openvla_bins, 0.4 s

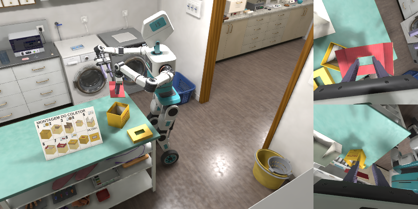R -424 -247 2096, 36 93 -1, 70 -26 67, 50. L -329 -117 1961, -20 67 71, -21 -74 64, 51. Base. Camera 1348, 1 -79 -61

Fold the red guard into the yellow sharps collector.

128 128 128 128 128 128 99 132 147 101 123 166 151 118 128 128 128
